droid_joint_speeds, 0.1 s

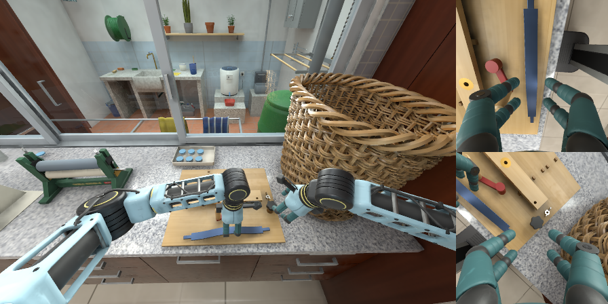R joints 58 72 -67 138 61 -74 106, 415 -199 162, 39 14 -91, 72 -66 20, 49, tips 19 -33 131, 19 33 131, -19 33 131, -19 -33 131. L joints 63 13 -81 99 65 -100 86, 383 -13 91, -1 6 -100, -100 -6 1, 38, tips 19 27 131, 19 -27 131, -19 -27 131, -19 27 131. Torso joints 841. Base. Camera 138 -3 630, 76 -1 -65, -2 -100 0

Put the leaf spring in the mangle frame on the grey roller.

[0.00, 0.00, 0.00, 0.00, 0.00, 0.00, 0.00, 0.55, 0.000, 0.000, 0.000, 0.000, 0.000, 0.000, 0.000, 0.000, 0.000, 0.000, 0.000, 0.000, -0.16, -0.02, -0.14, -0.17, -0.21, 0.22, -0.04, 0.67, 0.000, -0.036, 0.000, 0.000, 0.032, 0.000, 0.000, 0.027, 0.000, 0.000, -0.025, -0.003, 0.000, 0.000, 0.000, 0.00]
